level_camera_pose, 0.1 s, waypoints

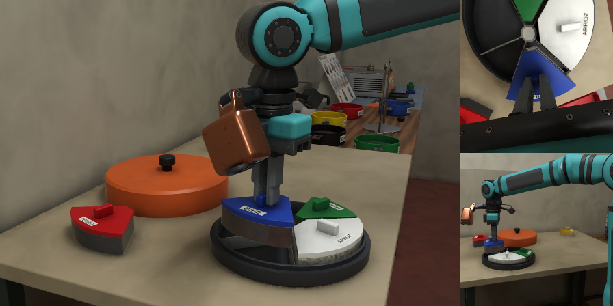R 55 245 638, 0 100 0, 78 0 -63, 12. Camera 354, 0 28 96, 100 -1 0
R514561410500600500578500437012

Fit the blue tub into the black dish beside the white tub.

R514569410500600500577500437007
